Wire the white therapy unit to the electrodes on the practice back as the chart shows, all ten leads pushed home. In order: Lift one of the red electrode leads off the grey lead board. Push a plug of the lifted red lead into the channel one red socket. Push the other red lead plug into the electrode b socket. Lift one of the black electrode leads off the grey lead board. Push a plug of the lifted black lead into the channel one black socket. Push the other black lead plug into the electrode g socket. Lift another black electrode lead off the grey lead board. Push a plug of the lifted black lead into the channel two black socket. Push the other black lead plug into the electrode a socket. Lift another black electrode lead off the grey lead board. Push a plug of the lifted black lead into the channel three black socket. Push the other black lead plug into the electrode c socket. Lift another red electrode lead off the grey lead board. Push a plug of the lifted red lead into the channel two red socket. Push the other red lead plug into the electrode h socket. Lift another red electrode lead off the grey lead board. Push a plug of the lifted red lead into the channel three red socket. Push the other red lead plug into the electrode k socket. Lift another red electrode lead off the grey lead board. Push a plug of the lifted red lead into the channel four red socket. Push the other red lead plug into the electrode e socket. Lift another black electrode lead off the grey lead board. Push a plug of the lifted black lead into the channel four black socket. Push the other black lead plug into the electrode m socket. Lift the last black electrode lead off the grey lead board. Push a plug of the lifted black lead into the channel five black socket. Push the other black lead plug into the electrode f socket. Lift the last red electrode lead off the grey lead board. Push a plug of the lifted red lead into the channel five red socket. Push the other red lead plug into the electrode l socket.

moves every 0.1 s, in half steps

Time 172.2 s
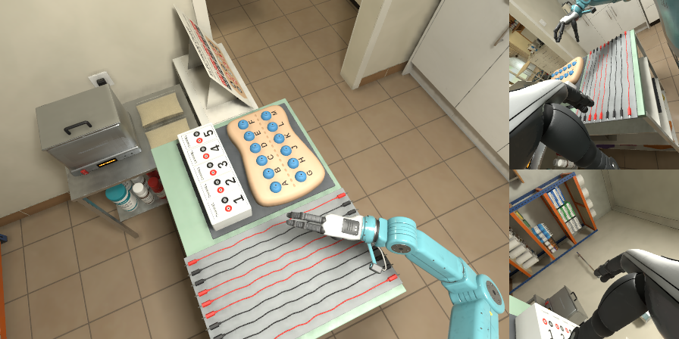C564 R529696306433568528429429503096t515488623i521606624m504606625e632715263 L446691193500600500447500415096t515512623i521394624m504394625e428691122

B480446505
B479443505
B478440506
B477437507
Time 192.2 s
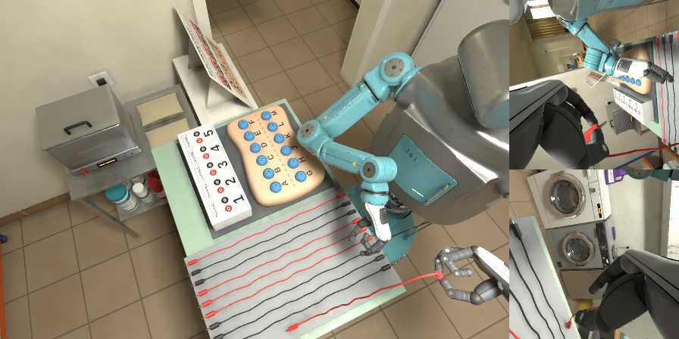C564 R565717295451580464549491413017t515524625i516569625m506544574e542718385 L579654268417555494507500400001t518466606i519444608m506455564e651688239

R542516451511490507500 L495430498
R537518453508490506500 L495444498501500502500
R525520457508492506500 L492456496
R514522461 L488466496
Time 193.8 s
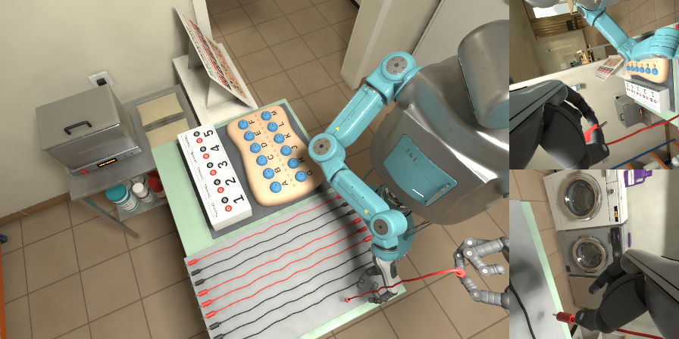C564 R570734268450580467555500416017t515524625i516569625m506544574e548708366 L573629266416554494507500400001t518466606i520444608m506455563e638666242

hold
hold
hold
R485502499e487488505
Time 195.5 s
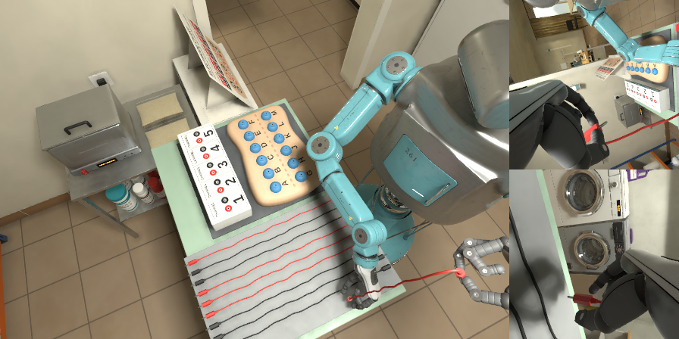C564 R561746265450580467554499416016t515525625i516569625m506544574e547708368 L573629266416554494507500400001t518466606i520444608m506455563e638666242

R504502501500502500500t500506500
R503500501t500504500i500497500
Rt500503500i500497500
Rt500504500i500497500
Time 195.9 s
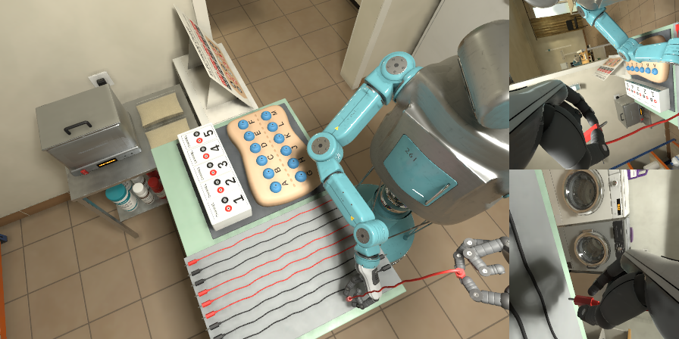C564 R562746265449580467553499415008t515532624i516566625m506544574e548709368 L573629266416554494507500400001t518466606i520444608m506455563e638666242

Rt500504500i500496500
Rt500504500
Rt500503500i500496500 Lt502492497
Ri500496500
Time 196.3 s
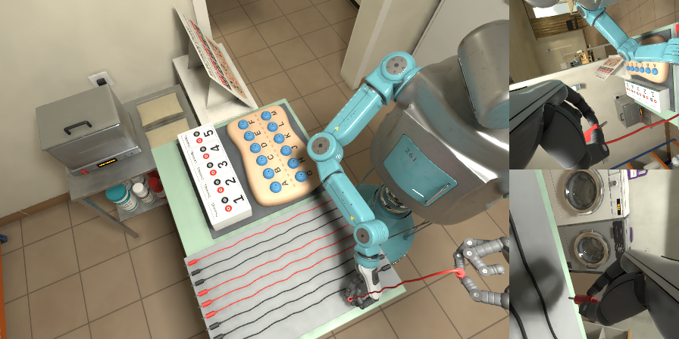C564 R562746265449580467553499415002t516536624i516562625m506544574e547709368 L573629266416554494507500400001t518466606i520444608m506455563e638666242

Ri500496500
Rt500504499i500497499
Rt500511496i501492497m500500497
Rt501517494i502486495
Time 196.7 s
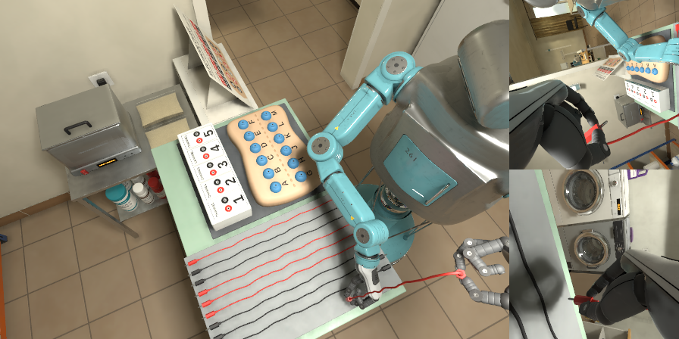C564 R562746265449580467553499415000t515537624i516560625m506544574e547709368 L573629266416554494507500400002t519466607i520444608m506455563e638666242

R500492500t502520492i503482493m500500497 Lt501489495i502512492
R498482505t502520492i503481492m500500497 Lt501488494i502512491
R495462510t503520492i504480492m500500497 L501504502
R493444515m500500497 L499508504500502500500i503512492
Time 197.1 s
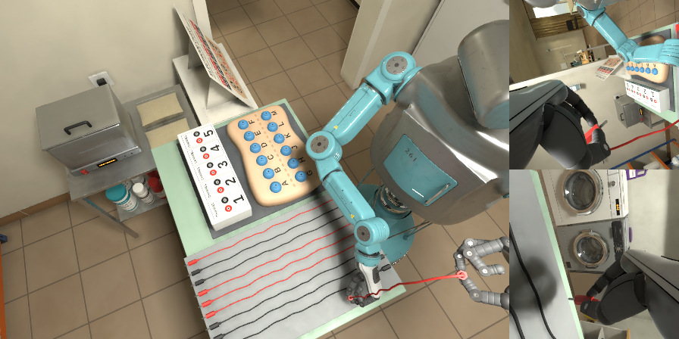C564 R561742266449580467553499415000t515538624i516559625m506544570e546707368 L573629266416554494507500400002t519466607i519445607m506455563e638666242

R484434522m500500497 L496516508501502502500
R473434531 L496526512501504502500
R453446542m500500497 L494538519501504502500
R435462550 L493546523499504504500
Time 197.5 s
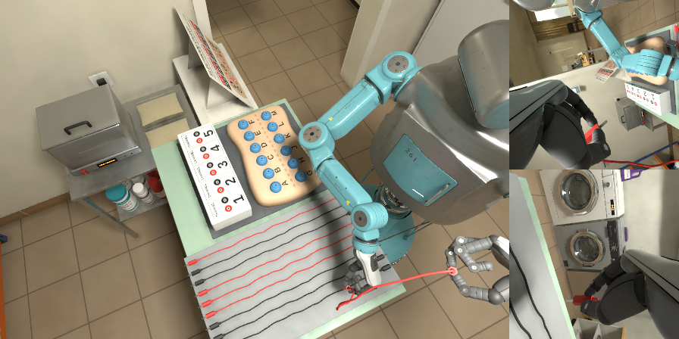C564 R555728272449580467553499415000t515538624i519559625m506544567e539701373 L573635268415553496505501400002t519466607i519445607m506455563e638671242

R422474555499500498500m500500497 L492552526499506504500
R417480559499498498500e455480573 L491556529501508504500
R413480560 L491558529501508504500
R413482560t505520492m500501498 L491558529501506504500
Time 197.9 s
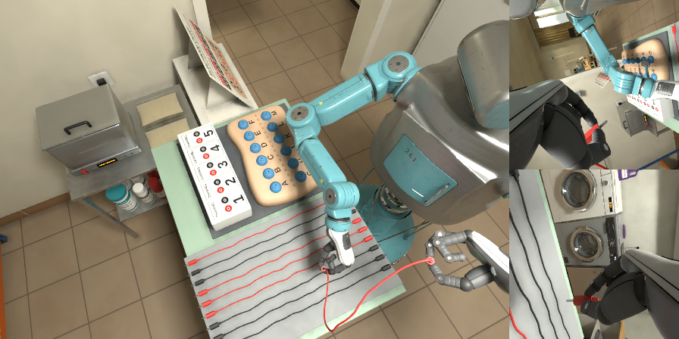C564 R538723285450580466554498416000t515538624i519559625m506544564e530697388 L571646274413549500500501400002t519466607i519445607m506455563e640683241

R413482560 L491558529501506504500
R413480560499500498500 L491558529501508504500
R413480560 L491558529499508504500
R413480560 L491558529499506504500
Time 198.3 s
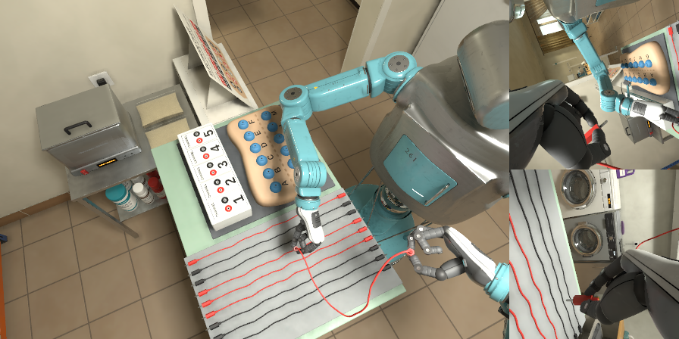C564 R520719298451580465554497416000t515538624i519559625m506545562e526694403 L569659281412547505495501400002t519466607i519445607m506455563e642694243

R413482562500498500500 L491558529501506504500
R413482562 L491558529501506504500
R413482560t505520492 L491558529501506504500
R413482560499500498500 L491558529501508504500
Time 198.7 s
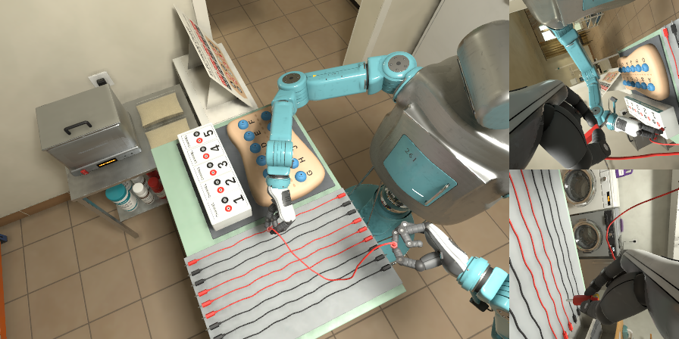C564 R501715311451580465555496417000t516538624i519559625m506545562e524691414 L567671287410544509491502400002t519466607i519445607m506455563e644705246

R413484560 L491558529499508504500
R415488559e500486525 L491558529499506504500
R418500558t506520491 L491558529501506504500
R422514557 L491558529502506506500
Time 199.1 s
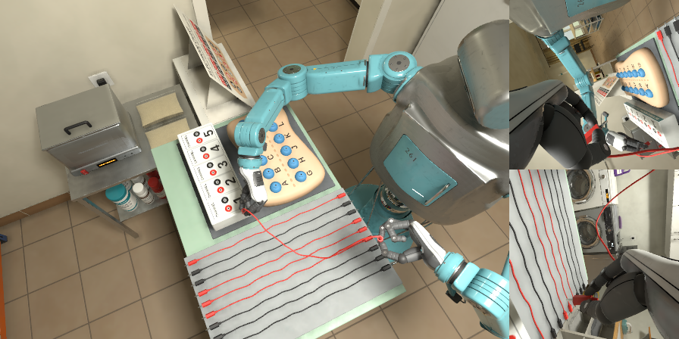C564 R483713324452580464555496417000t516538624i519559625m506545562e524689420 L565683293410541513486502401002t519466607i519445607m506455563e647714250

R434532548 L491558529499506504500
R447542537 L492556526499506504500t500488494
R466546524 L493548523501506504500
R483548512 L494540519501504502500
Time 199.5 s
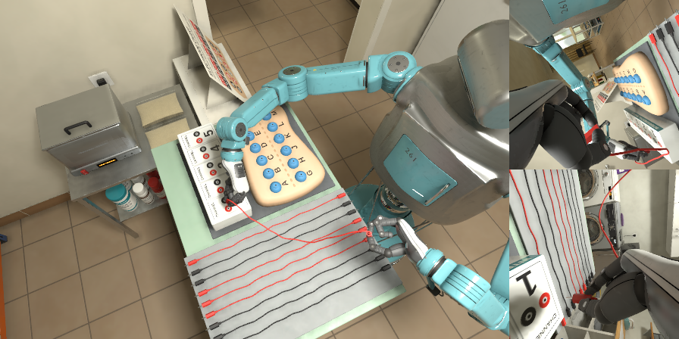C564 R472721332452580464555496417000t519539623i519560625m506545562e525692420 L563695299409537518482502402002t519466607i519445607m506455563e650723256

R495540504 L494528515501502502500
R499530503 L497518510499502503500
R500516500t499520492 L499510504
L501504502
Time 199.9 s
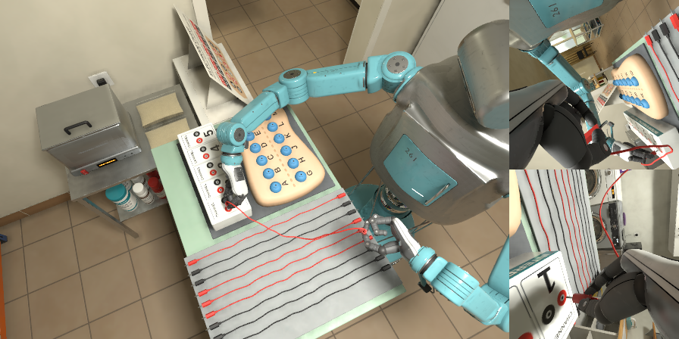C564 R471728333452580464555496417000t519539623i519560625m506545562e526695420 L562699302409536519480501402002t519466607i519445607m506455563e651725258

L500502500
hold
hold
hold
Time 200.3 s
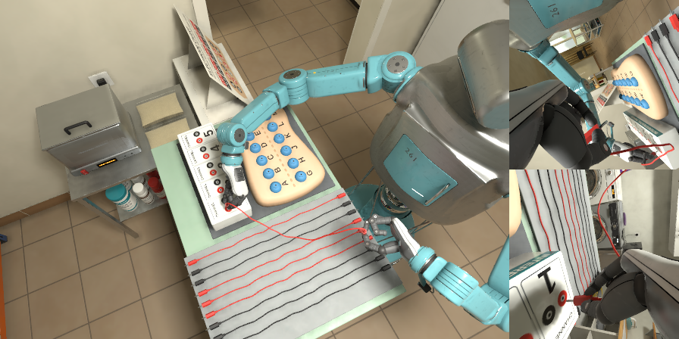C564 R471728333452580464555496417000t515539623i519560625m506545562e526695420 L562700302409536519480501402002t519466607i519445607m506455563e651726258

hold
R499500503490500495500
R498500505482500489500
R496500508478500486500 Lt499488494
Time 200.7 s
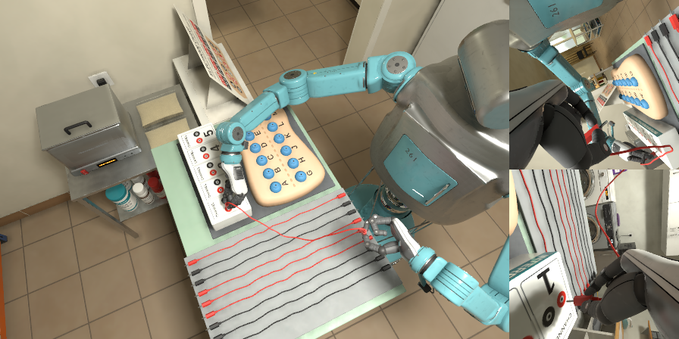C564 R471728333455579459555488417000t514539623i519560625m506545562e526697421 L562700301409536519480501402002t519466607i519445607m506455563e651725258

R496500506478500486500
R499502503487500492500
hold
hold
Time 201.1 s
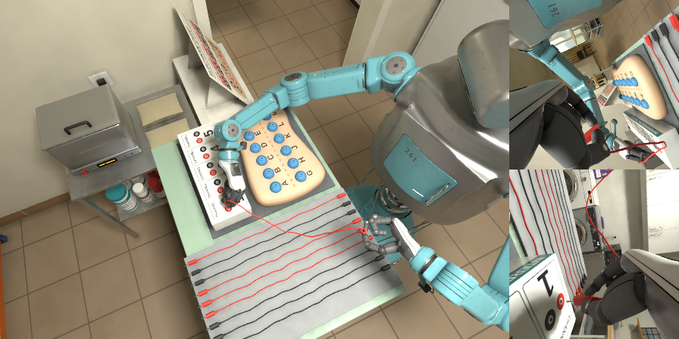C564 R471728333460577451554477419000t514539623i519560625m506545562e527700421 L562700302409536519480501402002t518466607i519445608m506455563e651725258

hold
R499504503499500498500
R499508503499500496500
R500510500
R500508500
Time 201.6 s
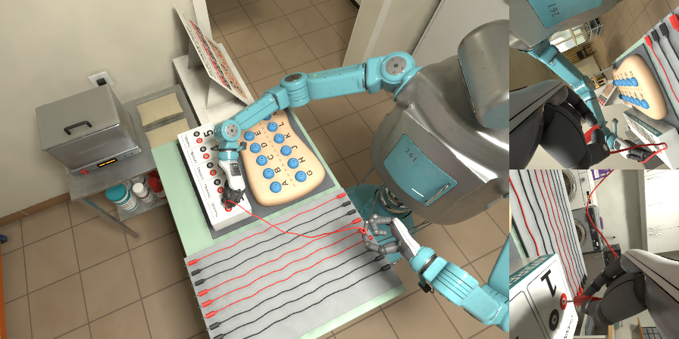C564 R470729334461578451553475419000t514539623i519560625m506545562e528700421 L562700302409536519480501402002t518466607i519445608m506455563e651725258

R500508500
R500508500
R502506499
hold
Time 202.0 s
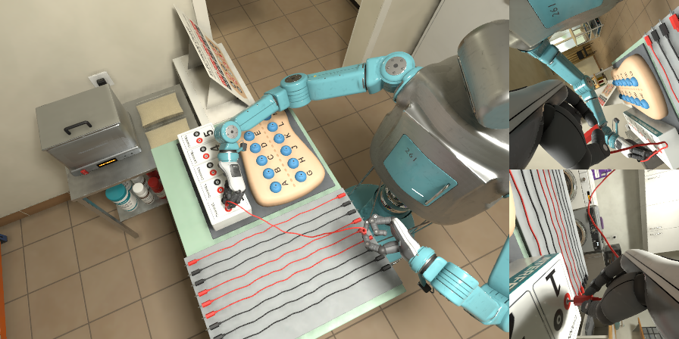C564 R471730334461578451553475419000t514539623i519560625m506545562e528701421 L562700302409536519480501402002t518466607i519444608m506455563e651725258

R500502500
hold
R500502500t504523490i501476489
R500508500499500498500t505528487i502472486
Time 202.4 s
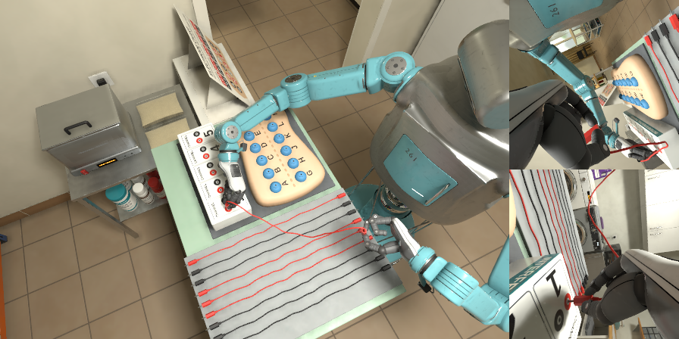C564 R471730334461578451553475419000t514539623i519560625m506545562e528701421 L562700302409536519480501402002t518466607i519444608m506455563e651725258

R499516503497500499500t505529486i503471485
R499520503e501504502
R498522501
R496522501
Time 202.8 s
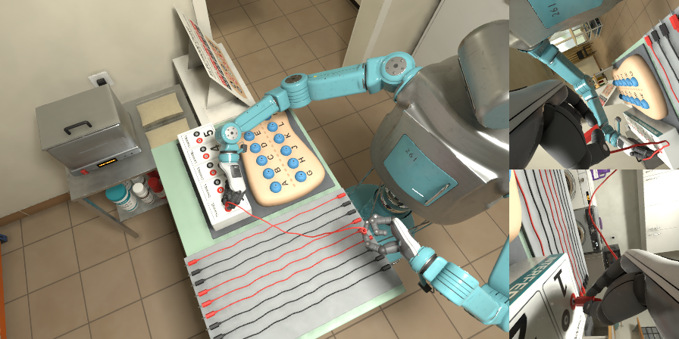C564 R471733334461577449553474419000t511540623i516560625m506545562e528702421 L562699302409536519480501402002t518466607i519444608m506455563e651726258

R497526503
hold
hold
R497508499
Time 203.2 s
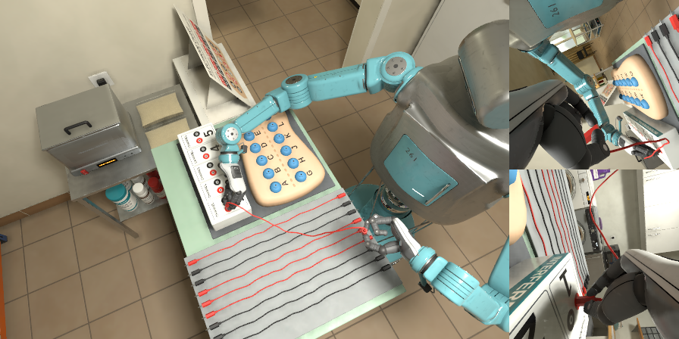C564 R471734334461577449553474420000t511541623i516560625m506545562e528702421 L562699302409536519480501402002t518466607i519444608m506455563e651726258

R497502499
R497500499
hold
hold
R497502499t504515494i503484494
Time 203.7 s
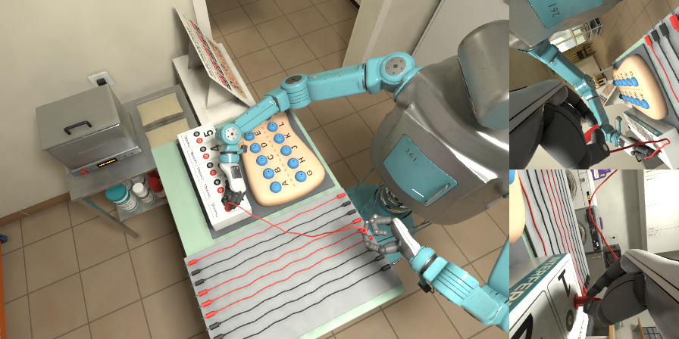C564 R471734334461577450553474419000t512539623i516561625m506545562e528702421 L562699302409536519480501402002t518466607i519444608m506455563e651726258

Rt499500500i500499500
Rt500499500i500501500
Rt500498500i499501500
Rt500498500i499501500
Rt501497500i500502500
Rt502489500i500507499m500499504
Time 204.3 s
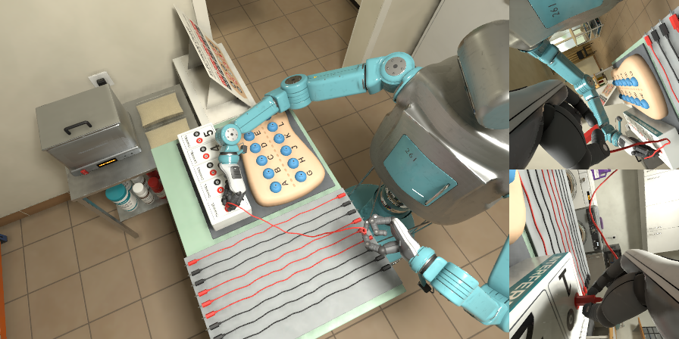C564 R471734334461577450553474419002t511537623i515563626m506545562e528702421 L562700301409536519480501402002t518466607i519444608m506455563e651726258

Rt503490501i500508500
Ri500505500m500499508
Ri499500500m500500506
R502496499t501499500i500497500m500500506
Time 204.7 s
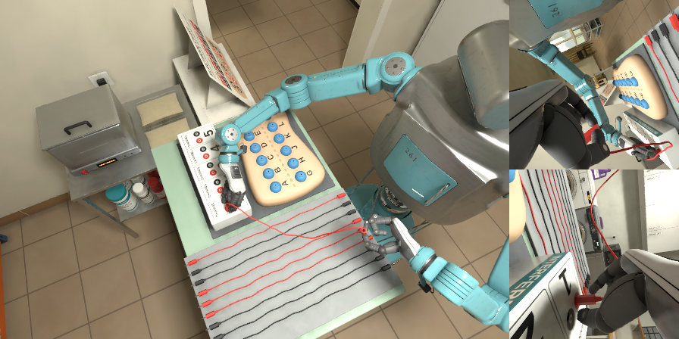C564 R470734334461577450553474419014t514527624i515570625m506544569e528702421 L562699302409536519480501402002t518466607i519444608m506455563e651726258

R503490501t501499500m500500502
R502480506m500500502
R505466507m500500502
R508450510
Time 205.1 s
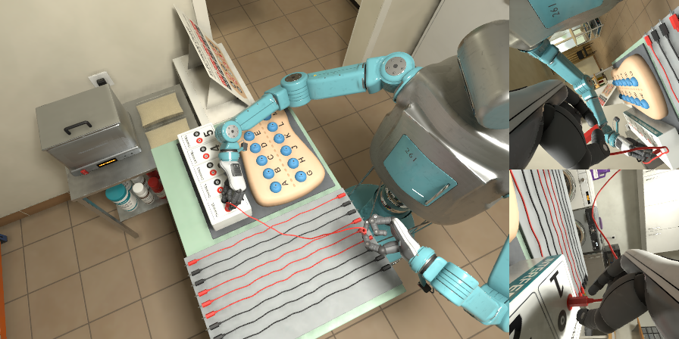C564 R471730335461577450553474419014t515527624i515567625m506544572e528701423 L562700302409536519480501402002t518466607i519444608m506455563e651726258

R508434512m500500502
R513422512
R523414507501500497500e494460525 Lt499488494
R542420498503502497500
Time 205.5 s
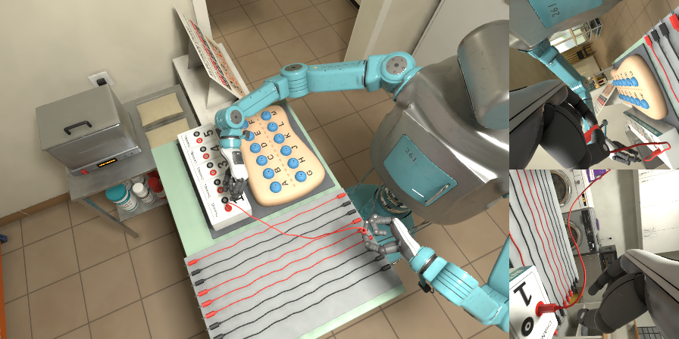C564 R474714337461578450553474419014t515526624i515567625m506543574e527694428 L562700302409536519480501402002t518466607i519444608m506455563e651726258

R563434487506504498500
R582448474506504498500
R594456467507504495500
R598458464507506495500
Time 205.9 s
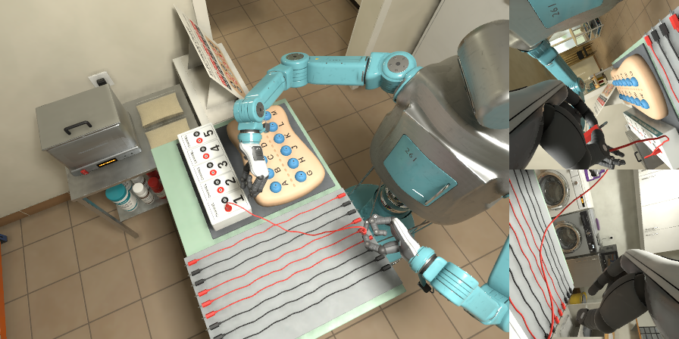C564 R491702332461581455550477416014t515526624i515567625m506543574e527689432 L562700302409536519480501402002t518466607i519444608m506455563e651726258

R600458463507506495500
R600458463507506495500
R600460463508506493500e489466468
R600460463508504493500e488464460
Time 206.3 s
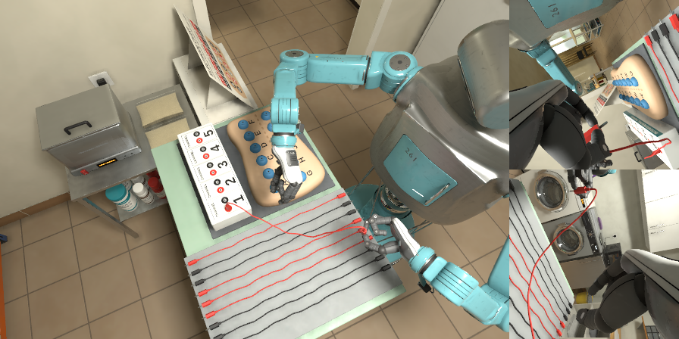C564 R512693325461584462545481413014t515526624i515567625m506543574e525683428 L562699302409536519480501402002t518466607i519444608m506455563e651725258

R600460463509504495500
R600460463507506495500
R600458463507506495500
R600458463507506495500
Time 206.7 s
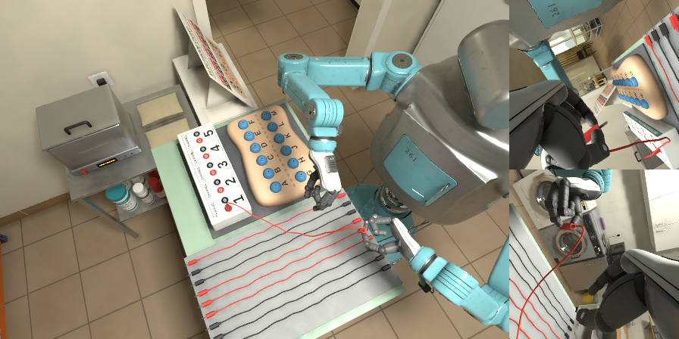C564 R533684317463587468541485410014t515526624i515567625m506543574e523675416 L562700302409536519480501402002t518466607i519444608m506455563e651726258

R600460463509506495500
R600460463509506495500
R600458463509506495500
R592466466507506495500
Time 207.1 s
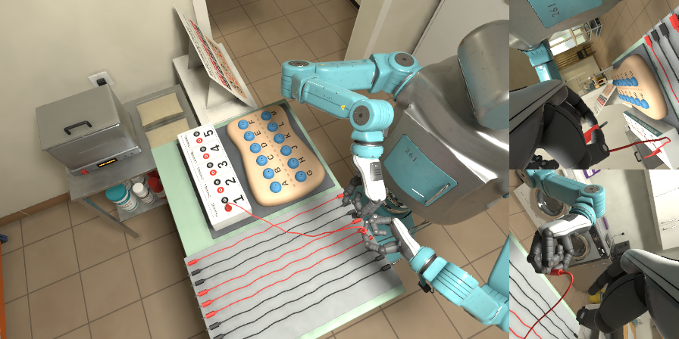C564 R554676309464590476536489407014t515526624i515567625m506543574e525663397 L562700302409536519480501402002t518466607i519444608m506455563e651725258

R576482469506504498500e526454436
R550506474504502499500
R521532480501502497500
R500544487
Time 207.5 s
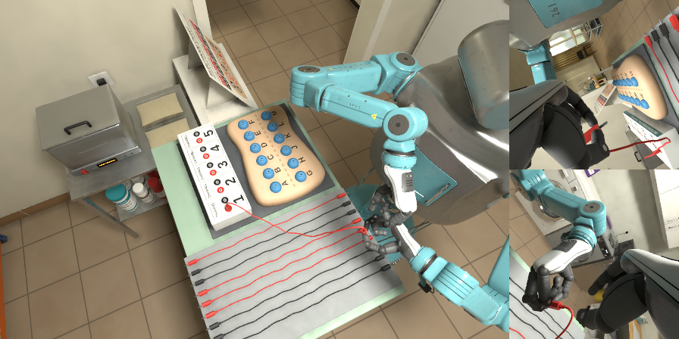C564 R566676304465591480533492406014t515526624i515567625m506543574e529658387 L562699301409536519480501402002t518466607i519444608m506455563e651726258

R494538494
R495524498
hold
hold
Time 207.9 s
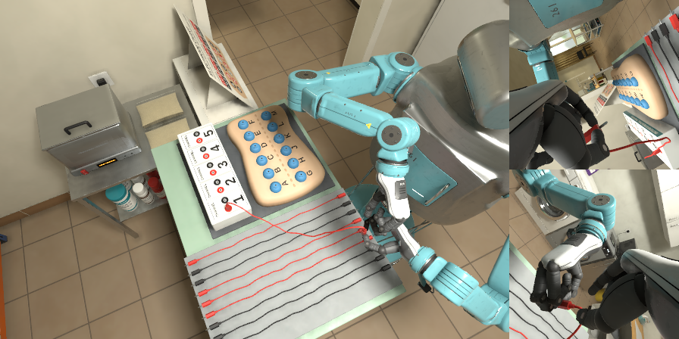C564 R565682303465591480533492406014t515526624i515567625m506543574e528662387 L562699302409536519480501402002t518466607i519444608m506455563e651726258

hold
R499516496500504500500
R498532494500506500500
R495540493500506500500
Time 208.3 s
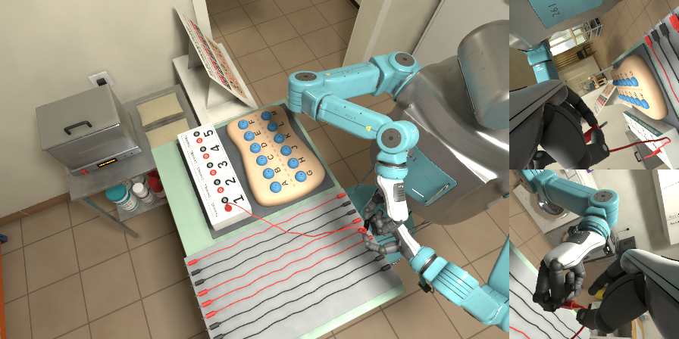C564 R565685302465591480531492405014t515526624i515567625m506543574e528664387 L562699302409536519480501402002t518466607i519444608m506455563e651726258

R494542494
R494538496
R495530498
R497516497
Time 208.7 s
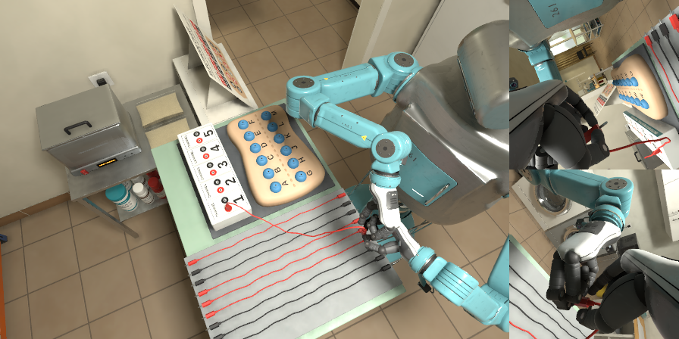C564 R563693301464591481530491405014t515526624i515567625m506543574e527669387 L562700302409536519480501402002t518466607i519444608m506455563e651726258

hold
hold
hold
R500500500499500503500t500504500i500495500
hold
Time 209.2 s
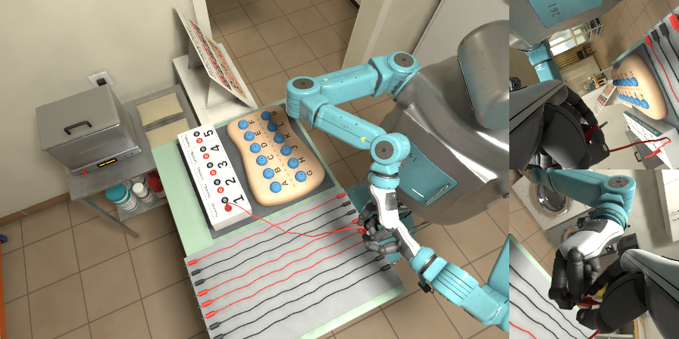C564 R563694301464591480530491405013t515527624i515566625m506543574e527669387 L562700302409536519480501402002t518466607i519444608m506455563e651726258

Rt500504500i500495500
R500502500500502500500t500504500i500495500
Ri500495500
Rt500503500i501495500
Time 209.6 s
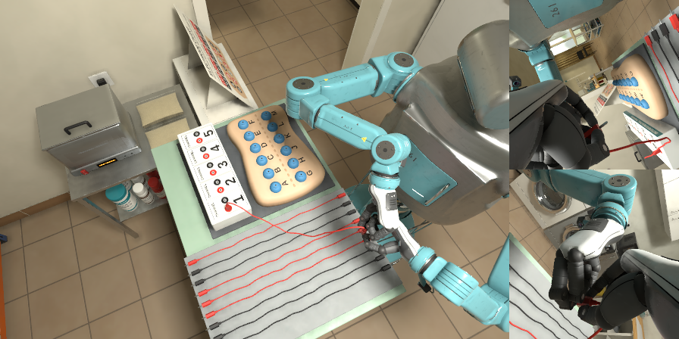C564 R563694301463591480529491405005t515532624i515560626m506543574e527669386 L562700302409536519480501402002t518466607i519444608m506455563e651726258

Rt500504500i501494500
Ri500499499
Rt500504500i500499499
Rt500503499i501493498
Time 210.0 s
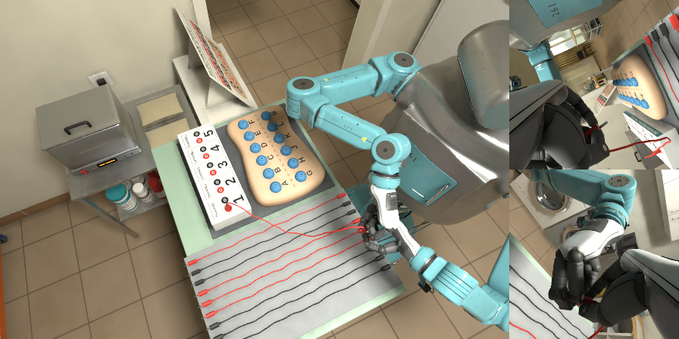C564 R563694301463591480529491405002t515534624i516559626m506544574e527669386 L562700302409536519480501402002t518466607i519444608m506455563e651726258

Rt501509497i502486496m500500497
Rt502514494i504480493
Rt502518493i504478491m500500497 Lt499491496i502510494
R501500502t502520492i504478490m500500497 Lt500497499i501504498
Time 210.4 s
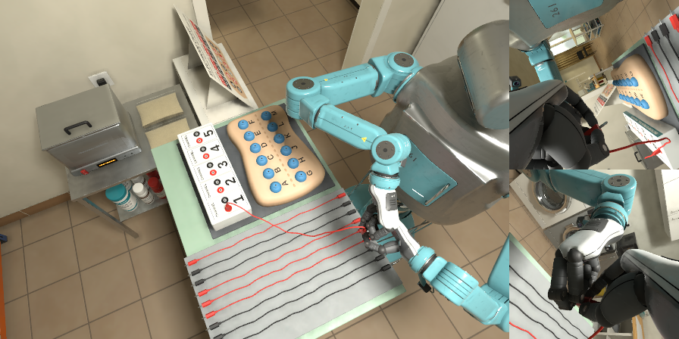C564 R563694301463591480529491405000t516535624i518557626m506544571e527669386 L562700302409536519480501402001t518466607i519444608m506455563e651726258

R501500502i502478490m500500497 Lt500501500i500499500
Rm500500497 Lt500502500
Rt502520492m500500497 Lt500503500i500498500
Lt500504500i500498499
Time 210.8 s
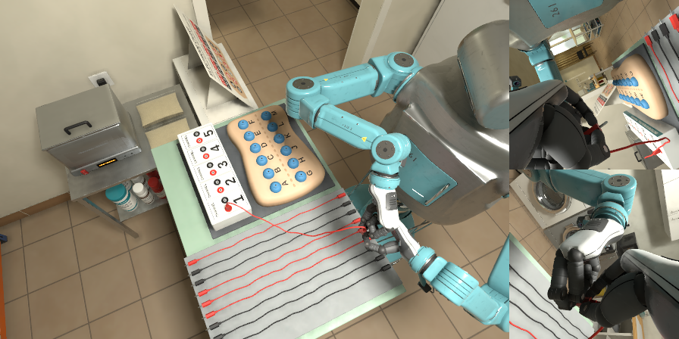C564 R563694301463591480529491405000t515536624i517556626m507544568e527669387 L562700302409536519480501402004t518467607i518442608m506455563e651726258

Rm500500497 Lt500506500i499493499m500501502
Lt499512500i498486499m500501505
Rm500500497 Lt498514501i497482499m500501506
Lt496514506i497482504m500500506
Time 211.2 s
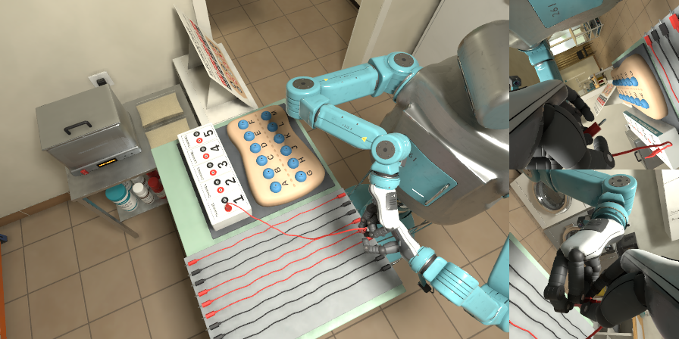C564 R563694301463591480529491405000t514536623i518556626m507544565e527669387 L562699301409536519480501402021t517479607i517429607m506456567e651726258

Lt497514512i498484512m500500506
Rt505519493m500501499 Lt499515516i499488517m500500505
hold
Lt503505506i501497506m500500502
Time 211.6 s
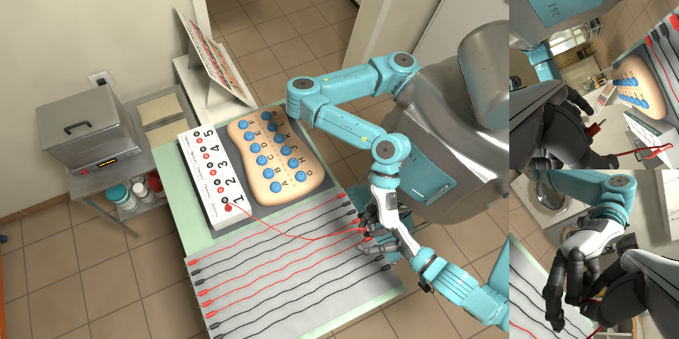C564 R563694301463591480529491405000t515536624i518556626m507545563e527669387 L562700301409536519480501402048t515496623i515411624m506456573e651726258

Lt501500501i500498502
Lt501500500
Lt500501500i500499500
L508496499t499502500
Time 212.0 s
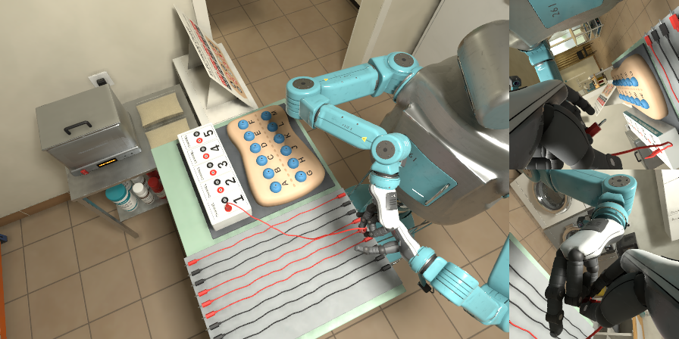C564 R563694301463591480529491405000t515536624i518556626m507545563e527669387 L562699302409536519480501402049t516497624i515409626m506456574e651726258

L516494497
R494498506 L530490494
R486496515 L542486492501500497500
R476494529500498500500t505520492 L543490489502498493500
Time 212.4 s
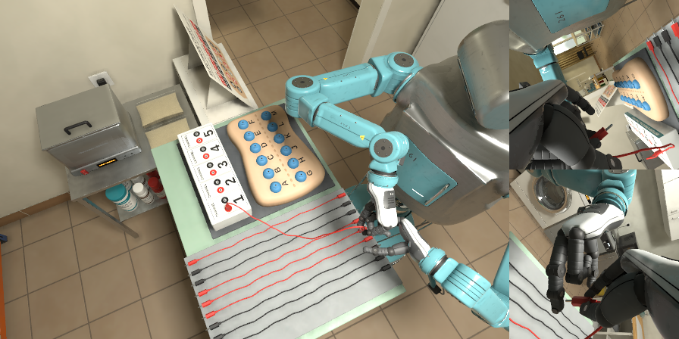C564 R562693303463591480529491405000t515536624i518556626m507545563e527669389 L568697300409537519481501402050t515498624i515409625m506456574e656725256

R464494542499496503500 L540500488502494487500
R451500555499494503500 L533514486503490478500
R442512565498488505500e483518599 L529526486503488472500
R436524573498484507500e488526618 L524532485503486467500
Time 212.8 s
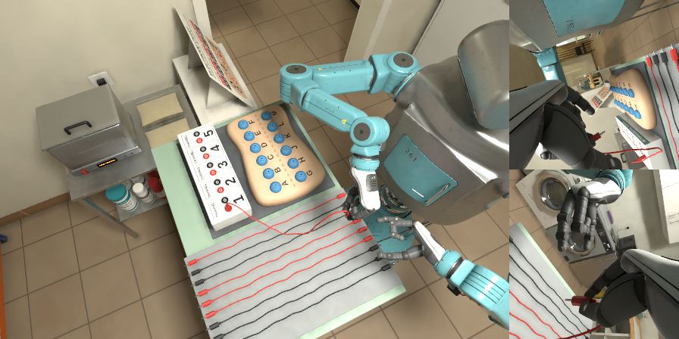C564 R552694313462590477534490407000t516536624i518556626m507545563e523672405 L576700297414549514488506401050t515498624i515409625m506456574e663722253

R432530579497480510500e500530627 L524534483503486465500
R430532579497480510500 L524534483503486465500
R430532579497480510500 L522534484505484465500
R432532579497480510500 L522536484505484465500
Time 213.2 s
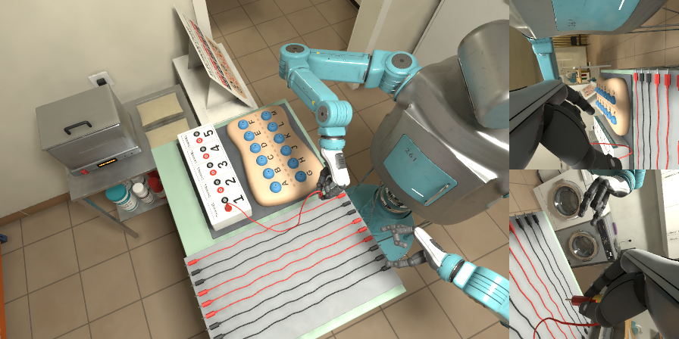C564 R538700330460586469548491413000t516536624i518556626m507545563e525678432 L581708293428570506501510400050t515498624i515409625m506456574e667718250

R432532579498478511500 L522536484503484465500
R430534579498478511500 L524536483502486463500
R430534579497480510500 L524534483504486463500
R431536577497482510500 L521536482505484465500
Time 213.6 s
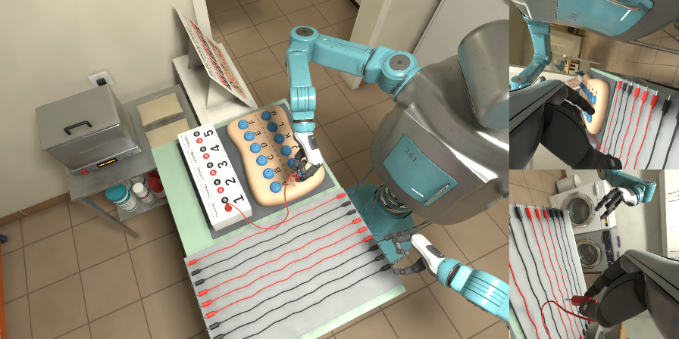C564 R523707347460582460562492422000t516536624i518556626m507545563e534681453 L587717290449586502514510402050t515498624i515409625m506456574e669715248

R433538574497482510500 L521536482503484465500
R438544570498488507500 L521536482503486465500
R444552564499494504500 L521536482503486465500
R453556552 L522538484503484465500
